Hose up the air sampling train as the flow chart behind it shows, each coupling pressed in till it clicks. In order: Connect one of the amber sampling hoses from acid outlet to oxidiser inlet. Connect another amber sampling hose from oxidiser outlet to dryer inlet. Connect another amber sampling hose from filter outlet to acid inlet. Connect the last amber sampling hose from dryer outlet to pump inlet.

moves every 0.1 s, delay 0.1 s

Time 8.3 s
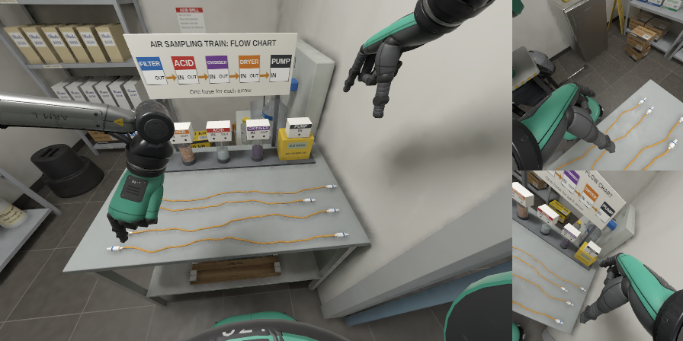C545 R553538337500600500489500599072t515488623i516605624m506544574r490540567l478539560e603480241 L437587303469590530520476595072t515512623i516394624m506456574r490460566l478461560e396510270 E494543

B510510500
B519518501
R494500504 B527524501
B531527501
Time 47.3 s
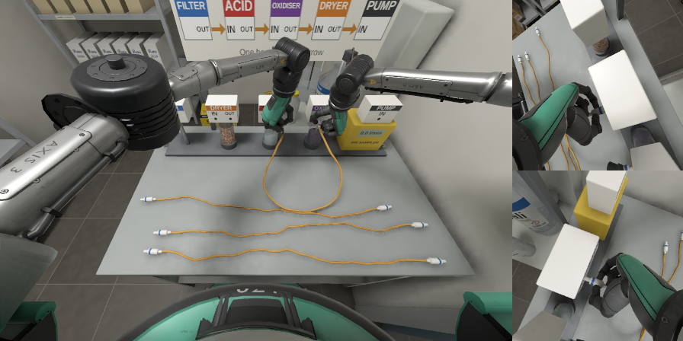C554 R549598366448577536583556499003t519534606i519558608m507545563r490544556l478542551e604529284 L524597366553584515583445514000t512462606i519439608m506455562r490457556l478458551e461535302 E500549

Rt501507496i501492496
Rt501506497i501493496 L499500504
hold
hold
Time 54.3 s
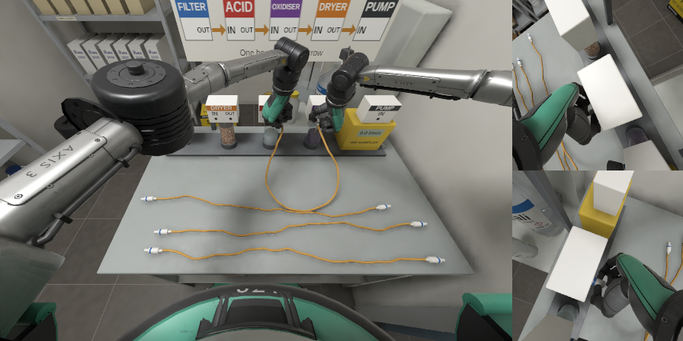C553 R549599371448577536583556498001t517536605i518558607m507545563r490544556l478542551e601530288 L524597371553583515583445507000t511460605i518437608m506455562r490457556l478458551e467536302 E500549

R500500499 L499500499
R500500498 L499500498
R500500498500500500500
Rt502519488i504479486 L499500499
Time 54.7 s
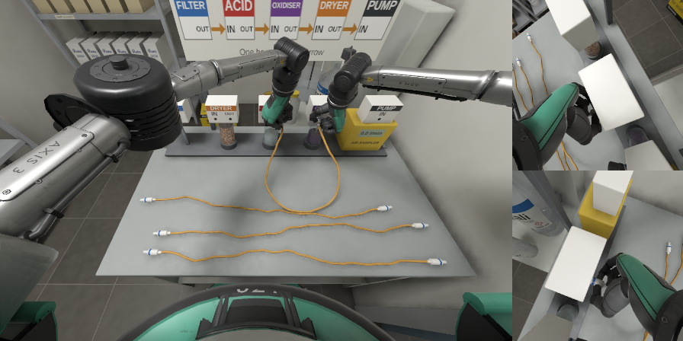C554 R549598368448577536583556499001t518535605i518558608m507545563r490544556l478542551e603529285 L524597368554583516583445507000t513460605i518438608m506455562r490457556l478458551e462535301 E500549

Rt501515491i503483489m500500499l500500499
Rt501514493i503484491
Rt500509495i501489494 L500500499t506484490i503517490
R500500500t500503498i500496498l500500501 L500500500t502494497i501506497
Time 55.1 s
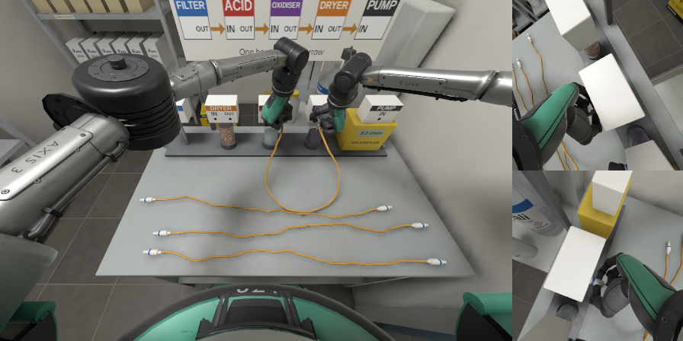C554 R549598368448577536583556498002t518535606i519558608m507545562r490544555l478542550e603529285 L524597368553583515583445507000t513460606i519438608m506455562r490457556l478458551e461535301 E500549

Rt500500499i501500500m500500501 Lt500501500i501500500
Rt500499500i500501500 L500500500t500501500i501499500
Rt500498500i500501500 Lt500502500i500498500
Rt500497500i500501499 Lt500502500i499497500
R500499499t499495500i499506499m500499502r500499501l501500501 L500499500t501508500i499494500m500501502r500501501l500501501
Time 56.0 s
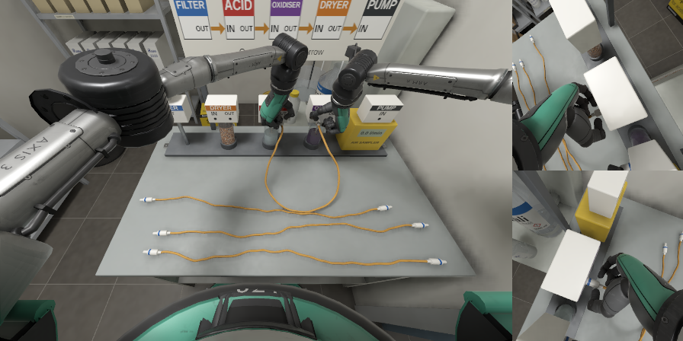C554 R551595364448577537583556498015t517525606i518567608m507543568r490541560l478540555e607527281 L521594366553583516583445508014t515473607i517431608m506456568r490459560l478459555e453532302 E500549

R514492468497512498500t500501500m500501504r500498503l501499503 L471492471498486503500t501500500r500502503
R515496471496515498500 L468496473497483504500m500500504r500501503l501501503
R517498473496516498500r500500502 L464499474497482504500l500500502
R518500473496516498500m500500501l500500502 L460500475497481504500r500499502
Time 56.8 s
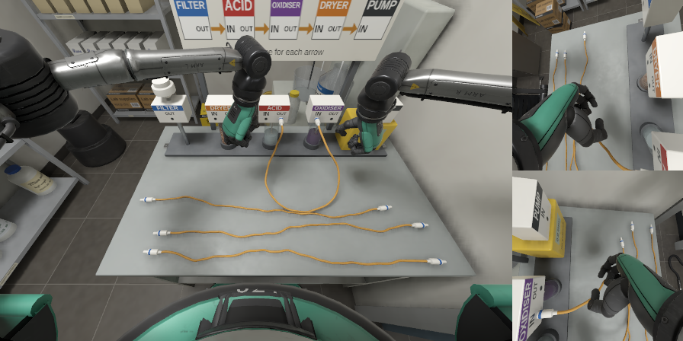C554 R565593342470583546577550461014t517527606i518568608m507544574r490540565l478539560e616526270 L492592345534589532575454547014t517473607i518433608m506456574r490460565l478461560e425529300 E500549

R521508476496515496500r500500501 L451508479497483506500r500500501
R520508477496515495500 L451509480497483506500
R520509478496515494500 L450511480496483507500
R520511479496514494500e503499495 L450512481496483508500
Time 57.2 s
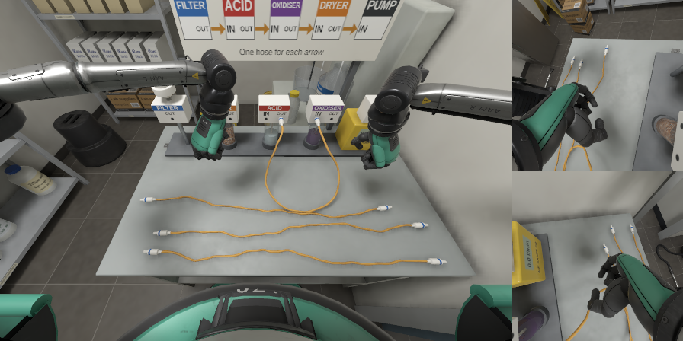C554 R575596331485587547569543442014t517527606i518568608m507544574r490540566l478539560e619528265 L470595337518592536565462566014t517473607i518433608m506456574r490460566l478461560e410530294 E500549

R520512480495514494500e503501495 L451513482496483508500
R520513481495515494500e502503497 L453514483496483508500
R519515481494515493500e501504499 L454515485496483509500
R518517482494515493500 L456518485495483509500
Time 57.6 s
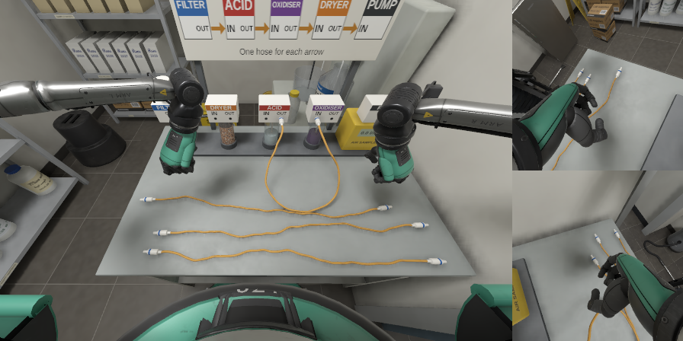C554 R584601322503590543558533426014t517527606i518568608m507544574r490540566l478539560e621528262 L448600329499594533550472582014t517473607i518433608m506456574r490460566l478461560e399531287 E500549

R516518485494515493500 L459519487495484508500
R515520486493515493500 L462520488494484508500
R513520488493514493500 L467520490494483509500
R511521489493514493500 L472521492494484509500
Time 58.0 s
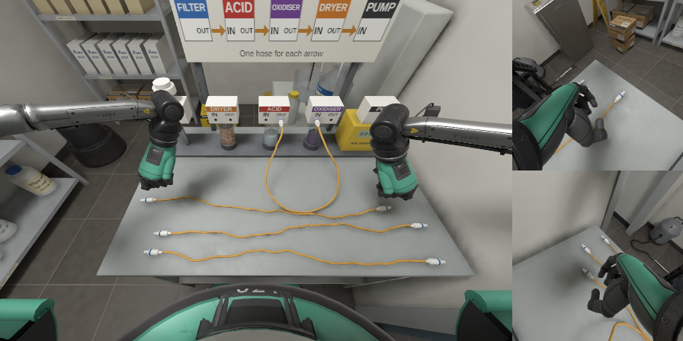C554 R592610315520593531543520412014t517527606i518568608m507544574r490540566l478539560e620532265 L430609323480595523531484594014t517473607i518433608m506456574r490460566l478461560e393535282 E500549

R509523491493515493500 L476523494494484508500
R507524493492514493500 L481523495494484507500
R504525495493512494500 L487524497494486507500
R502524497494511496500 L492524498495488506500
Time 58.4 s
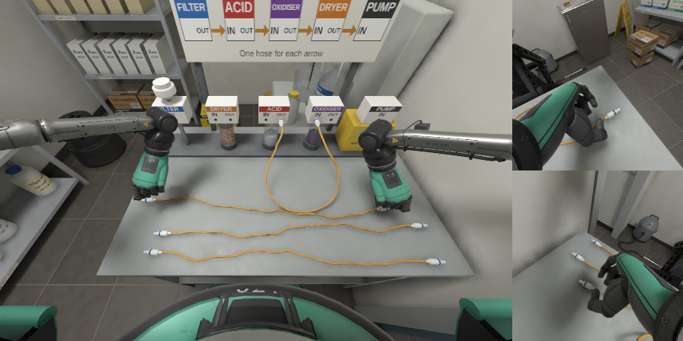C554 R597620311535592515524506403014t517527606i518568608m507544574r490540566l478539560e615536271 L418619319465593507508495600014t517473607i518433608m506456574r490460566l478461560e394540283 E500549

R501515498497506498500 L497515499497493503500
R501505499
hold
R500499499500500500500
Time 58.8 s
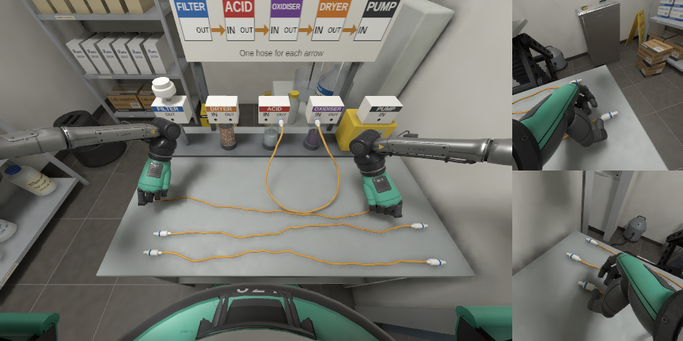C554 R598626309540591506515500401014t517527606i518568608m507544574r490540566l478539560e612540275 L416625318459591498497501600014t517473607i518433608m506456574r490460566l478461560e398544285 E500549

R500501500 L499502500
R505511500e498501503 L494512500501500500500
R510520499500499500500 L490521499
R508523499 L491524498
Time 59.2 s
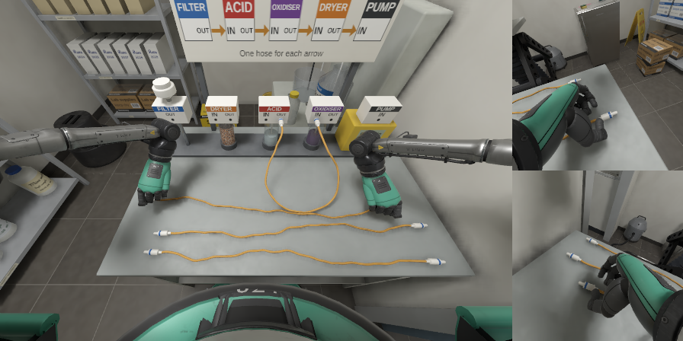C554 R599628309540591506515500401014t517527606i518568608m507544574r490540566l478539560e611540276 L415627318459591499497500600014t517473607i518433608m506456574r490460566l478461560e397545285 E500549

R503520499500499500500 L495521499
R501516499 L499516499
R500510500 L500510500
R500505500 L500505500
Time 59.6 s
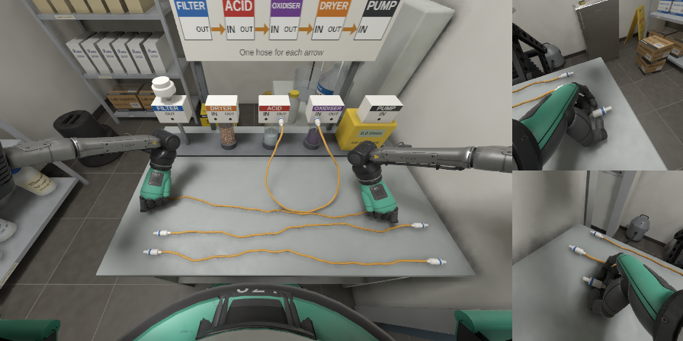C554 R601637309541591506516499401014t518527606i518567608m507544574r490540566l478539560e609543277 L413636318459591499497500600014t517473607i518433608m506456574r490460566l478461560e399549285 E500549

Li499500500
Li499500500
Rt498499501i499500501m499500500 Lm500501500
Rt499502501i500498501 Lt501497500i500503500
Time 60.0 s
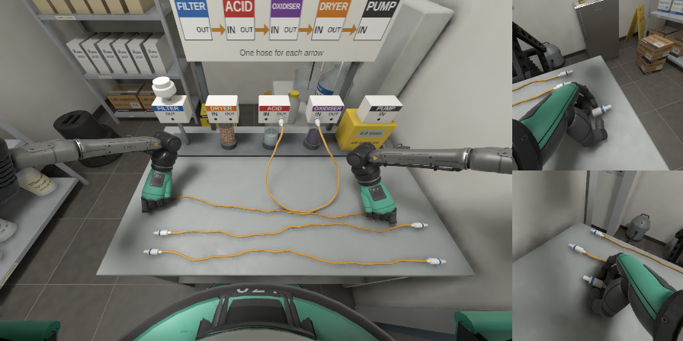C554 R601637309541591506516500401014t518527606i518567607m507544574r490540566l478539560e610543278 L413637318459591499497499600014t517473606i517433608m506456574r490460566l478461560e399549286 E500549

R500502501t499504501i500492501 Lt501495500i501505500
Ri500495501 L501501500
R500502501t499504500i500495500 Lt500497500i501505500
Ri500496500 L501501500i500505500
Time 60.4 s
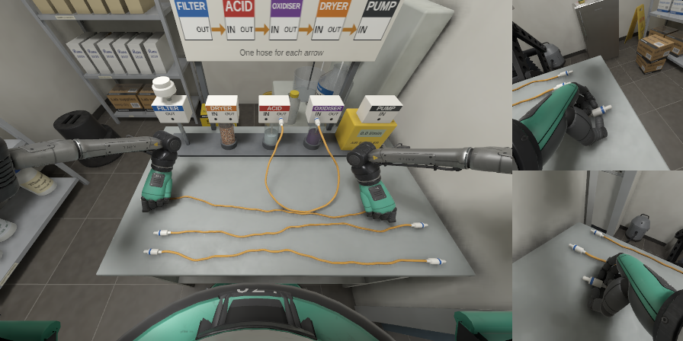C554 R601637309541591506516500401008t518530606i518562608m506544574r490540566l478539560e610543278 L413637318459591499497500600007t518469606i518437607m506457574r490460566l478461560e400549285 E500549

Rt499502500 Lt499499500
Rt499502500 Lt499498500i499500500
Ri500500501 Lt500498499i501503499r500500499
Rt500506497i501493496m501500499r500500499l500500499 Lt501489494i502511494m500500498r500500497l501500498
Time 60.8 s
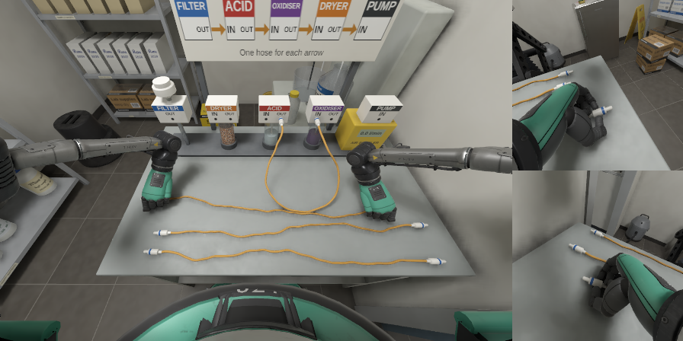C554 R601637309541591506516500401005t518532606i518560608m506544574r490540566l478539560e609543278 L413637318459591499497500600004t518468606i518440607m506457574r490460566l478461560e399549285 E500549

Rt501513493i503486492m501500497r500500497l501500497 Lt502483490i504517489m500500497
Rt502516491i504483489 Li503515491m500500497r500500497l501500497
Rt502514493i503486492m500500497r500500497 Lt501485493i503514493m500500497r500500497
Ri502486493m500500497r500500497l501501497 Lt501490496i502510496m500500497r500500497l501500497
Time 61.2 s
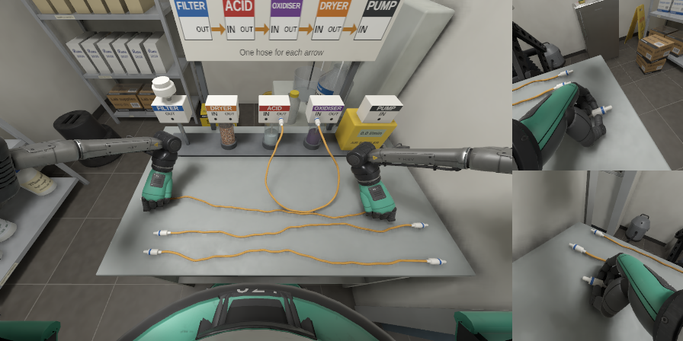C554 R601637309540591506516500401002t518534605i519558606m507544571r490540564l479539558e609543278 L413637318459591499497500600001t518466605i519442606m506457571r490460563l479461558e399549285 E500549

Rt501513495m500500497 Lt500495499i501506499m500500497r500500497
R500498500t501512495i502488494m500500497r500500497 L500498500t500494498i501506498m500500497r500500497l500500498
R501494500t501511495m500500497r500500497l500500498 L500494500i501507497m500500497l500500498
R501488499m500500497l500500498 L500488499t501493496m500500497r500499497l500500498
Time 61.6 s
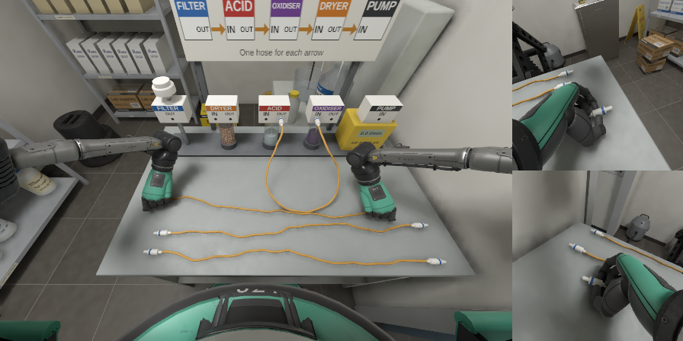C554 R601637309540591506516500401002t518534605i519558607m507544568r490540561l479540555e609543278 L413637318459591499497500600002t518466606i519442608m506457568r490460560l479461555e399549285 E500549

R500481497t501507497i502492496m500500497r500501497l500500498 L500481497t501494497m500500497l500499498
R500483496t500505498i501494497m500500497l500501498 L500483496m500499498
R500491498m500501498 Lm500499498r499499499l500499499
R500498499500500500500r499501499 Lm500499499l500499499
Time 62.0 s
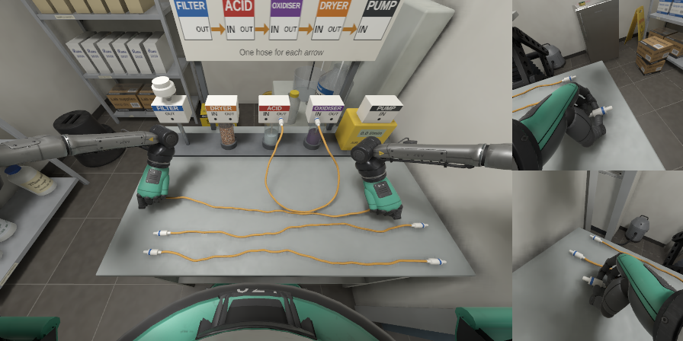C554 R601631308540591507516500401002t518534606i519558608m507544564r490540557l479540552e612540275 L413631317459591499497499600002t518466606i519442608m506457564r491459557l479460552e397546284 E500549

Rt501506497r499501499l500501499 L500500501
Lm500499499r500498499l500499499
R500500500
Rr500502499
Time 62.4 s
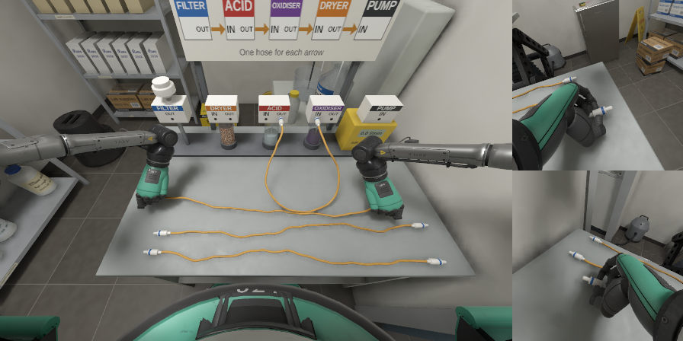C554 R601630308540591507516500401003t518534606i518558608m507545563r490541556l478541551e612540275 L413630317459591499497500600003t518466606i519442608m506456563r490458556l478459551e396546283 E500549

hold
hold
R499490502502493502500 L501491500502507499500
R498481503505487504500 L503482500505514497500
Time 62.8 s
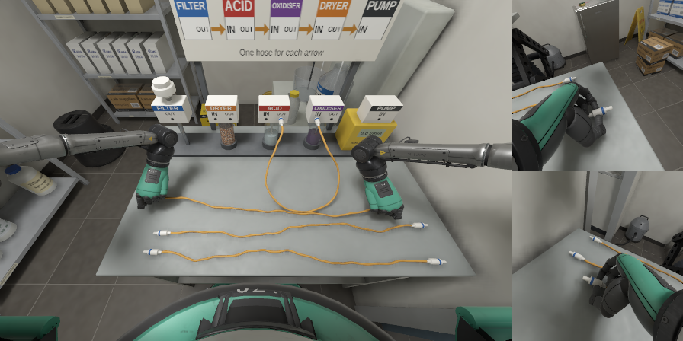C554 R601629308539592509520501402003t518534606i518558608m507545563r490543556l478542551e613539274 L413629317460592501501499600003t518466606i519442608m506455562r490457556l478458551e396545283 E500549

R497477505506485504500 L506477501506518496500
R495478506505485504500 L509478502505518497500e492484495
R493479508505485505500 L512480505505517497500
R491481510505485505500e507489489 L514481507504517496500t501492496i501509495
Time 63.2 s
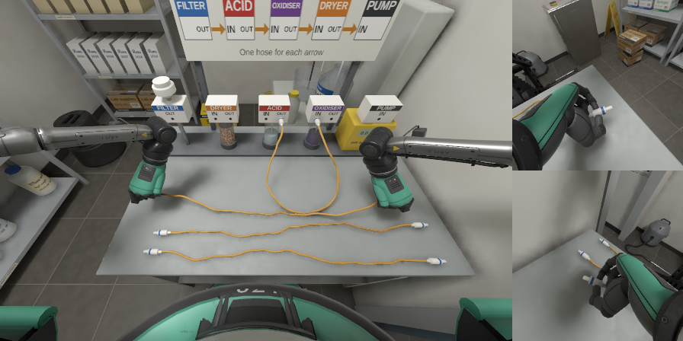C554 R599620311530593523539510408003t518534606i518558608m507545563r490543556l478542551e617535269 L416621319466593517523491597003t518466606i519442608m506455562r490457556l478458551e392540281 E500549

R488481512504484505500 L517481508504518496500t501494497i501508496
R487481512504484505500 L519481508504518496500i501507496
R485482513503485505500 L521482509503518496500
R484482515503485505500 L523482511503518496500t501493497i502508496
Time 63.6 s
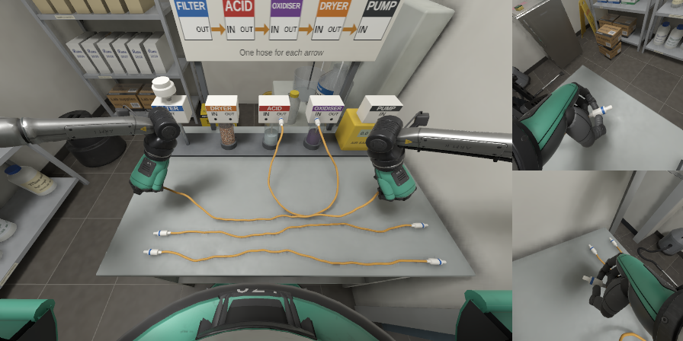C554 R593613317516592534558519421003t518534606i518558608m507545563r490543556l478542551e619532265 L425613322479593530547483587003t518466606i518442608m506455562r490457556l478458551e391535280 E500549

R483484517503484504500 L525484513502518497500t500494497i501507496
R483484518502484504500 L526485514502518497500
R482485518502484504500 L527486515502518497500i501507496
R481486519502484504500 L527486516501518497500
